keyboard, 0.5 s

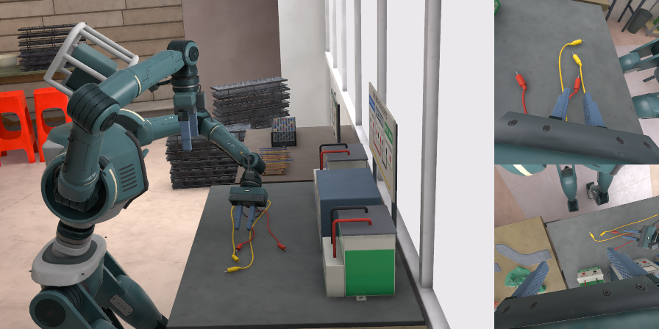R -166 423 1526, 0 100 0, 6 0 100, 110. L -61 782 1795, -20 71 -68, -96 0 29, 26. Base. Camera 1638, -2 31 95, 100 6 0

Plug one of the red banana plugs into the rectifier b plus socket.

L> a6 f14 s19 x5
